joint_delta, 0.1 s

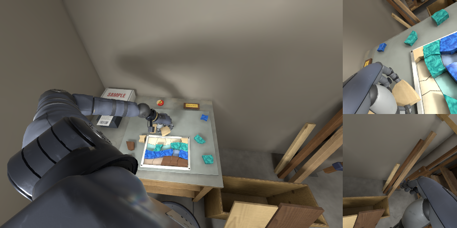R joints 52 73 -25 118 -109 90 -146, 487 -363 438, 0 0 -100, 100 0 0, 96, tips 15 -12 123, 21 106 124, 4 106 125, -13 107 122, -28 104 102. L joints 11 73 -48 102 69 -23 -10, 422 359 64, 0 1 -100, -84 55 1, 32, tips 15 -15 124, 15 -78 125, 6 -45 63, -10 -43 56, -22 -42 51. Torso joints 830. Head 40 50. Camera 109 50 737, 49 41 -77, 64 -77 0

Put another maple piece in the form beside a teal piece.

R501500500500500501500500 L514519470488762481148485t502479496i502521496m500500500r500501500l500500500
